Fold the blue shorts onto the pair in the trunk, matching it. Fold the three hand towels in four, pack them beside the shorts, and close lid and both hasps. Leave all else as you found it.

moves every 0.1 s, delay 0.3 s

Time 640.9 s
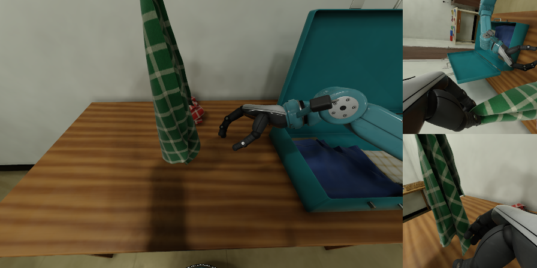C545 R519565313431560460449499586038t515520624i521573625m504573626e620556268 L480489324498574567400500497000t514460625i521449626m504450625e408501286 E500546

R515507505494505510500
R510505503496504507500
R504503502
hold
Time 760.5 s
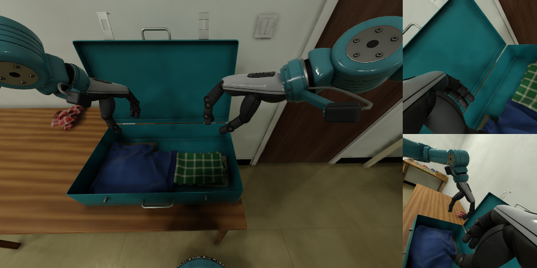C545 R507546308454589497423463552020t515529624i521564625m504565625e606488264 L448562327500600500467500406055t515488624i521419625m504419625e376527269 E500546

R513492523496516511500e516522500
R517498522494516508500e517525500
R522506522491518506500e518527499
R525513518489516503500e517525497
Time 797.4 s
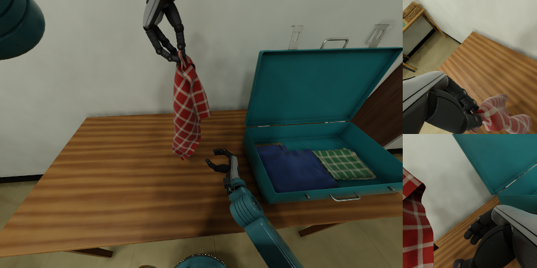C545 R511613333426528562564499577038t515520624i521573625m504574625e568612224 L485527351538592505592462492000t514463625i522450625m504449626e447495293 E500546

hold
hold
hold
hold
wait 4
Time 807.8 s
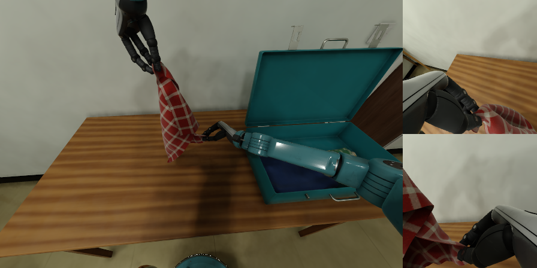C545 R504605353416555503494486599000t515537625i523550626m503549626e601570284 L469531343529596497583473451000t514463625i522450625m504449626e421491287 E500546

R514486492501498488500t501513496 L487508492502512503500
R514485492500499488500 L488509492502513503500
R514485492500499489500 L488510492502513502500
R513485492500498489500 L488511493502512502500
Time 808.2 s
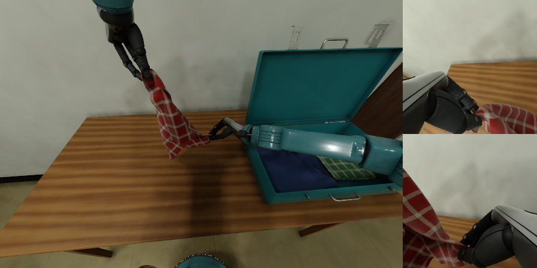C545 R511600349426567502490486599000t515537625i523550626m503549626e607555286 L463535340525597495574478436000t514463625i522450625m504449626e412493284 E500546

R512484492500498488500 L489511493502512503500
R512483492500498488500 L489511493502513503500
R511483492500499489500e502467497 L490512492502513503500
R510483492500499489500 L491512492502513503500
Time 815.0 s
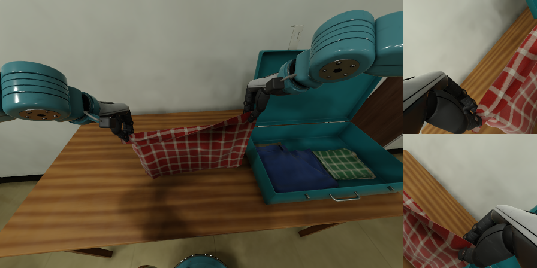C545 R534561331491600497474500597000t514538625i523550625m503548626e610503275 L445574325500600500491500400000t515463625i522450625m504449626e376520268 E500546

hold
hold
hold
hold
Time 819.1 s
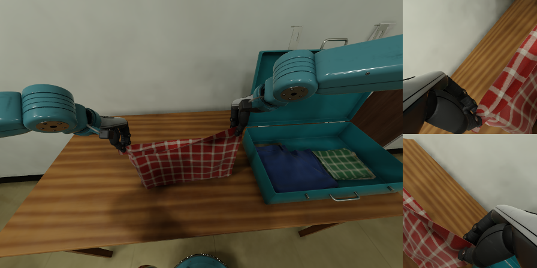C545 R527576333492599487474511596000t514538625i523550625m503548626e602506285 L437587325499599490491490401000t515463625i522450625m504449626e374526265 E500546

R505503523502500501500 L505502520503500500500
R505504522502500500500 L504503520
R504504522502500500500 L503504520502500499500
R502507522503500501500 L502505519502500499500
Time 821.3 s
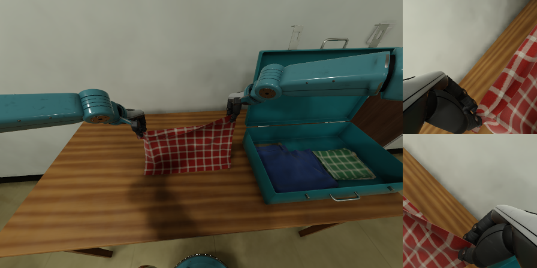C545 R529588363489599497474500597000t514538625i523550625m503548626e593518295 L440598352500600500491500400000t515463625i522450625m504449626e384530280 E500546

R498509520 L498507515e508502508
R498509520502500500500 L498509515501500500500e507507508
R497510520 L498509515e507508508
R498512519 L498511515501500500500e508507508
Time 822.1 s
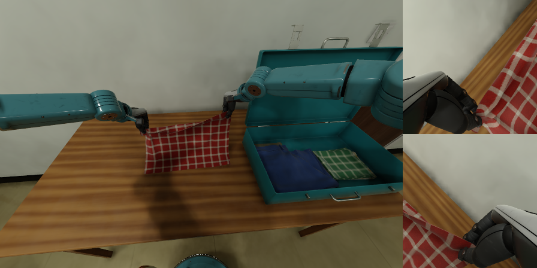C545 R527595377489599498474499597000t514538625i522550625m503548626e584526301 L439604362500600502491502400000t515463625i522450625m504449626e389532286 E500546

R499517512502500501500 L498517514
R499517510 L498518513
R499518508502500500500 L497519512502499500500
R499519506502500500500 L498520510
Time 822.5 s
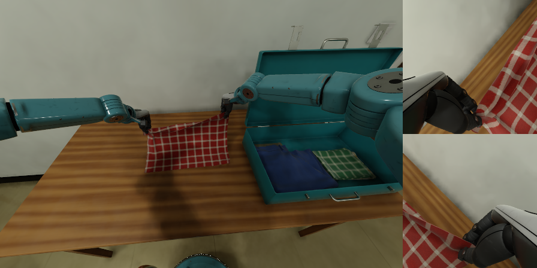C545 R526601384489599501474497597000t514538625i522550625m503548626e578533303 L438611369500600504491504401000t515463625i522450625m504449626e393537289 E500546

R500520504 L498520508502500500500
R500519502502500500500e494510501 L499520506
R500518498e498505500 L498519505502500500500
R500515495502500501500e501503500 L498517503e505509502
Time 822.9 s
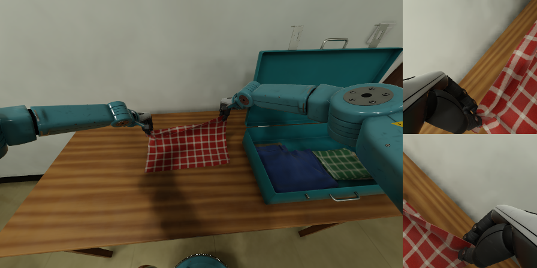C545 R526609387489599503475494597000t514538625i522550625m503548626e574540304 L437619374500600505491505401000t515463625i522450625m504449626e397542292 E500546

R500512495 L499513501502500500500e504506502
R501508495 L499508501e502505501
L500505500
hold
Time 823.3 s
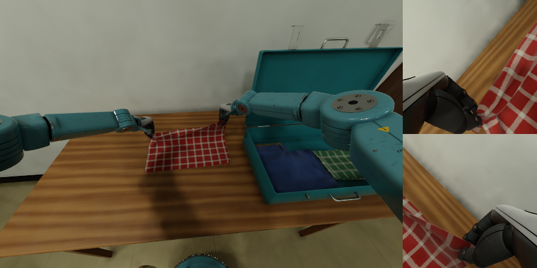C545 R526616387488599505474492596000t514538625i522550625m503548626e573543304 L436627376500600507491507401000t515463625i522450625m504449626e400547293 E500546

R500500500
hold
hold
hold
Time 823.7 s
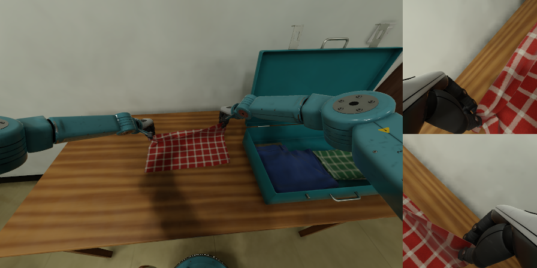C545 R526618386488599506475491596000t514538625i522550625m503548626e574543304 L436629376500600509491509401000t515463625i522450625m504449626e400548293 E500546

hold
R501500496501501500500 L500500497499500500500
R501501491502501500500e511496498 L500499495497499500500
R502501486503501501500e518498496 L501498492496499500500
R502502482503501501500e521500494 L502498489495499500500
R501502481503501501500 L501499488495498500500
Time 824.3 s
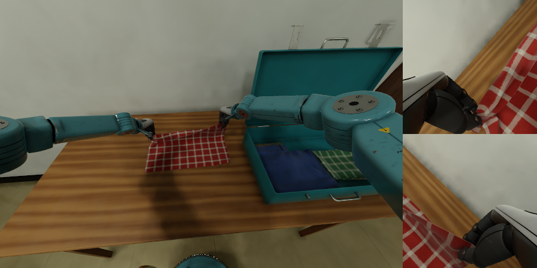C545 R526618385488599506475491596000t514538625i522550625m503548626e575542304 L436629376500600508491508401000t515463625i522450625m504449626e400548293 E500546

R501504481504501501500 L501499488495498500500
R501505481504501501500 L501500488494498500500
R502505481504501501500 L502500488493499500500
R502506482504501501500i498492497 L502501488493499500500
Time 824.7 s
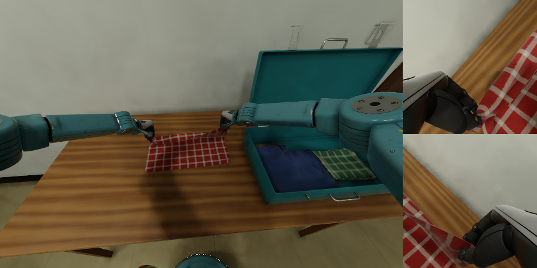C545 R527619379487599511477486596000t514538625i522550625m503548626e583543302 L437628371500600502493502400000t515463625i522450625m504449626e399546293 E500546

R502507482504501502500 L502501488494498501500
R502509483504500502500 L502502488494498501500
R502510483504500502500 L501502488493498500500
R501511484504500502500e510514491 L501503488493498500500
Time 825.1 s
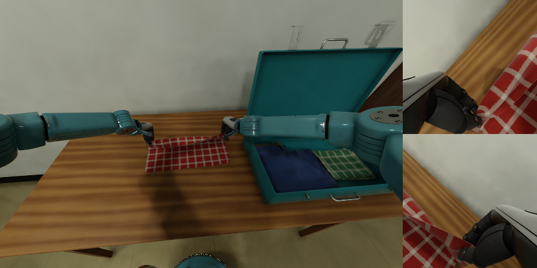C545 R527621371486597517479480596000t514538625i522549625m503548626e591548298 L437629366500600493495493400000t515463625i522450625m504449626e398545293 E500546

R501511484504501501500e509514491 L501504489494498500500
R502512484504501501500e509516490 L501505490494498500500
R502513485505500502500e509518489 L502505490494498500500
R502513486505500502500 L502506491494498500500
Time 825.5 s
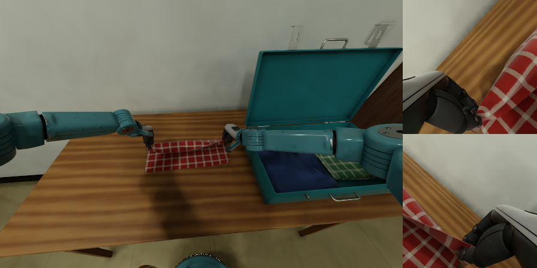C545 R528625364483596523480474594000t514538625i522549625m503548626e597554294 L438629361500599484499484401000t515463625i522450625m504449626e398544292 E500546

R502514487505501502500 L501508492495498500500
R501513488504501502500 L500508493496497500500
R501512490504500501500 L500508494496498500500
R501509493503500501500 L501506496497499500500
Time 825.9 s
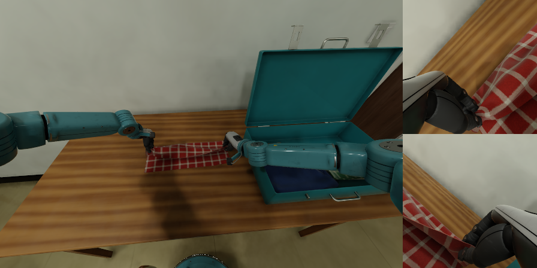C545 R529630358481594530481467593000t514537625i522549625m503548626e600561289 L438631356501597475501475403000t515463625i522450625m504449626e399544293 E500546

R501507495502500501500 L501505498498499500500
R500504497 L500502499
R500502499
hold
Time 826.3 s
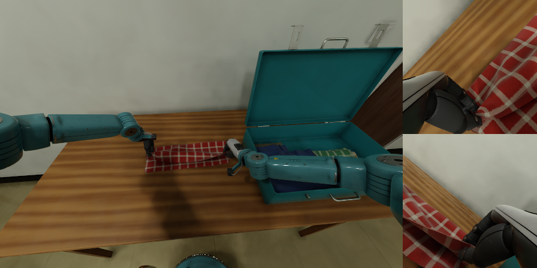C545 R529635354480591535483462591000t514537625i522549625m503548626e602567285 L439634353502595470504470405000t515463625i522450625m504449626e400546293 E500546

hold
hold
hold
R500501499 L500502499501499500500e501497501
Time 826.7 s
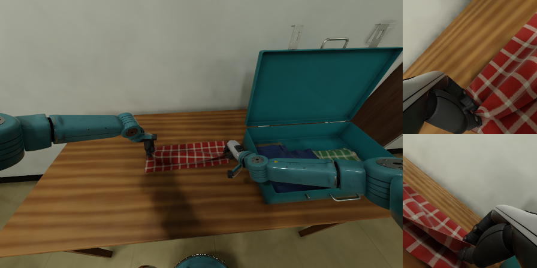C545 R529636353479591536483461590000t514537625i522549625m503548626e602568284 L439635353502595469505469405000t515463625i522450625m504449626e400546293 E500546

R500503497501500500500 L501504498502499500500
R500505495502501500500 L501507497505499500500
R501506495502501499500 L500508497506498501500
R500505497503500499500 L500508497507498501500
R500505498 L501507498508498500500
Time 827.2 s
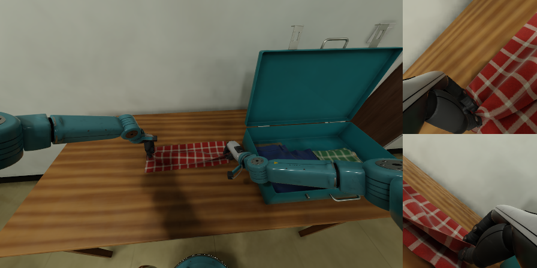C545 R529637353479591536483460590000t514537625i522549625m503548626e602569284 L439636353502596472506471404000t515463625i522450625m504449626e400545294 E500546

R500504499502501500500 L500506498508499500500
R500503499502501499500 L500504498508500501500
R500503500502500499500 L500504498507500501500
R500502500502500500500 L500504498506500501500
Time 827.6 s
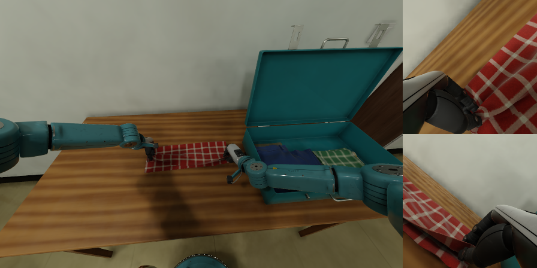C545 R529639351480590539483457589000t514537625i522549625m503548626e602572283 L439639352502598482509482402000t515463625i522450625m504449626e398547292 E500546

R500501500 L500502500505500500500
L500501499504500500500
hold
hold
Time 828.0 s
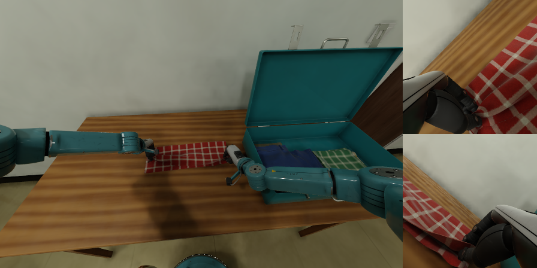C545 R529640351481589542483455588000t514537625i522549625m503548626e601573282 L439640352500600492509492401000t515463625i522450625m504449626e396550290 E500546

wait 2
L500501500
hold
L501502500
hold
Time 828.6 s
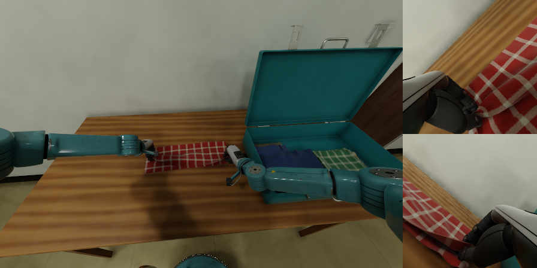C545 R529640351481589542483455588000t514537625i522549625m503548626e601574282 L439641352501600494509494401000t515463625i522450625m504449626e395551289 E500546

L500502500
hold
hold
L500501500
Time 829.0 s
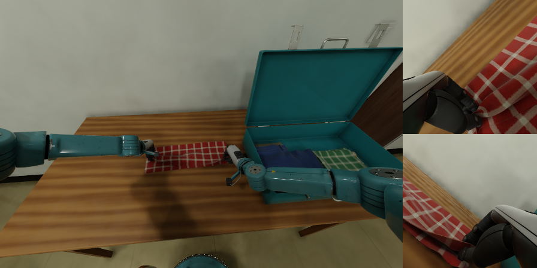C545 R529640351481589542483455588000t514537625i522549625m503548626e601574282 L439641352500600494509494401000t515463625i522450625m504449626e395551289 E500546

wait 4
L500500498t501494498i499501499m500498499
L500500496t501504499i499489501m500490500
L500500496t501510500i499484501m500488500
L500500496t501512500i500483501m500486500
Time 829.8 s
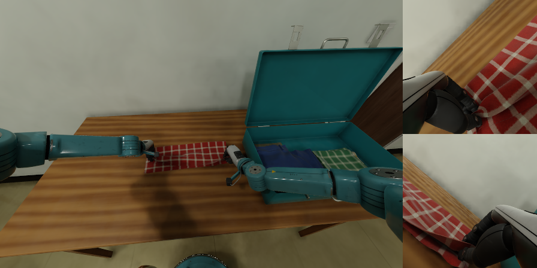C545 R529640351481589542483455588000t514537625i522549625m503548626e601574282 L439642352501600495509494401000t515463625i522450625m504449626e395551289 E500546

L501500497t500509500i500490499
L501500496i500497499m500495500
L501500496
L500500496
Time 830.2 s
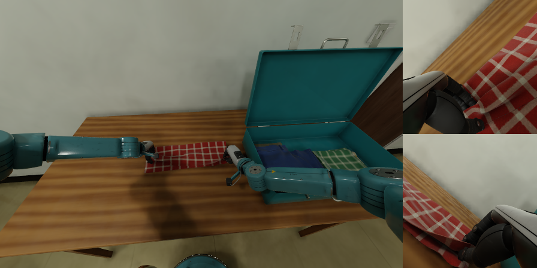C545 R529640351481589542483455588000t514537625i522549625m503548626e601574282 L439642350501600495509494401022t515472625i521434626m504435625e395551289 E500546

L500501496
L500501496
L500502498
hold
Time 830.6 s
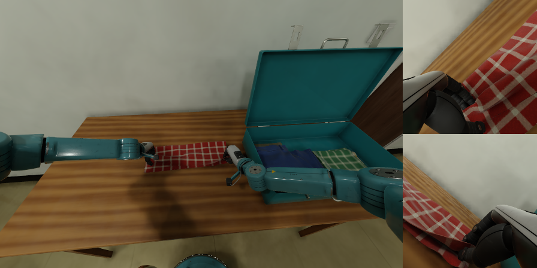C545 R529640351481589542483455588000t514537625i522549625m503548626e601574282 L439642348500600495509495401026t515474624i521433625m504432625e394551288 E500546

hold
Lt500501500i500499500m500499500
L500502498t500506500i500492500m500492500
L500502497t500512500i500485500m500485500
L500501496t500514501i500479500m500480500
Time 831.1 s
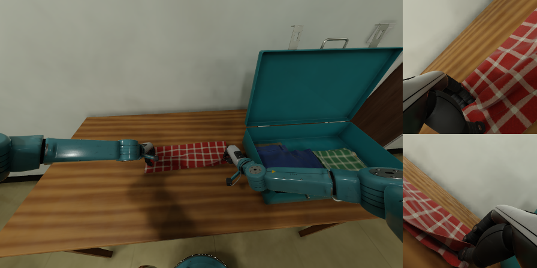C545 R529640351481589542483455588000t514537625i522549625m503548626e601574282 L439642348500600495509495401026t515474624i521433625m504433625e393552288 E500546

L500501496t500511500i500481499m500482499
L500502497t500506500i500486499m500487499
L500502497m500492500
L500501496i501497500m500496501
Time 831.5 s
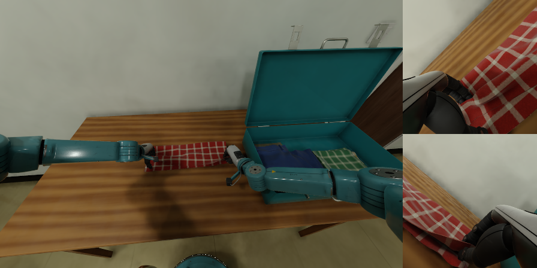C545 R529640351481589542483455588000t514537625i522549625m503548626e601574282 L440642347501600495509495401053t515486625i521418625m504418625e393552287 E500546

L500501496i501500500m500499501
L500501496i500505501m500502501
L500502496i500508501m500505501
L500502496m500507501
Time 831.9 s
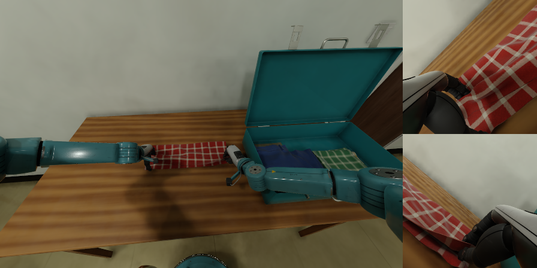C545 R529640351481589542483455588000t514537625i522549625m503548626e601574282 L440642345500600495509495400066t515490624i521408624m504408624e392552287 E500546

Li500505500m500507501
Li500503500m500507501
hold
Lm500505501
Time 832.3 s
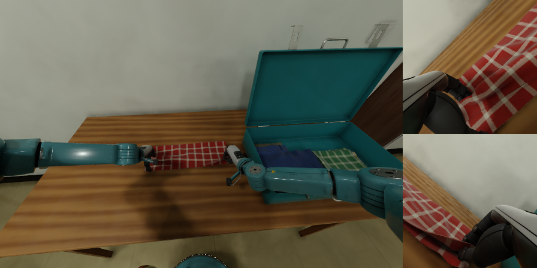C545 R529640351481589542483455588000t514537625i522549625m503548626e601574282 L440642344500600495509495400061t515490624i521415625m504412625e392552286 E500546

hold
hold
hold
L500500500500500500500t500498500i500502500m500504500
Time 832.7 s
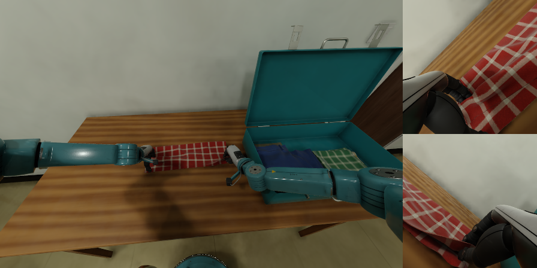C545 R529640351481589542483455588000t514537625i522549625m503548626e601574282 L440642344500600495509495400057t515490624i521418625m504418626e392552286 E500546

L499500499t500493500i500508500m500509500
L499498499t500488500i500512500m500513499
L500496500500500500500t500489500i500512500m500513499
L500495501501500500500t500489500i500512500m500506500
L500495501502500500500t500490500i500505500m500505500
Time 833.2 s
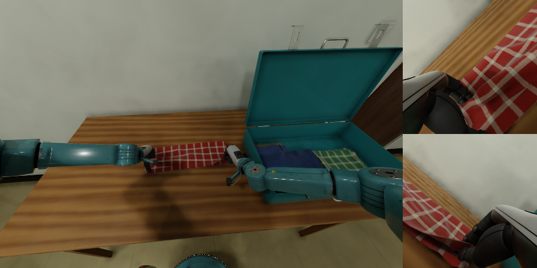C545 R529640351481589542483455588000t514537625i522549625m503548626e601574282 L440642343500600496509495400048t515486624i521422625m504424626e391552286 E500546

L500495502502500500500t500497500i500505500m500503500
L500495502502500500500t500496500
L499497503502500500500t500498499i500503499
L499498504502500500500t500493498i499505498m500502499
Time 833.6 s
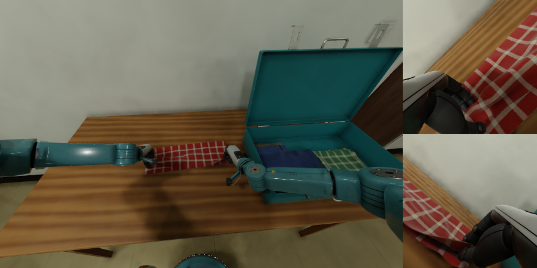C545 R529640351481589542483455588000t514537625i522549625m503548626e601574282 L440640344500600497509497400024t515473625i521434625m504434625e391552285 E500546

L499499505502500500500t500499500i500501500m500501500
L499499505t500497500i500502500
L500500505501500500500t500495499i500503500m500502500
L500500505t500501500i500498500m500499500
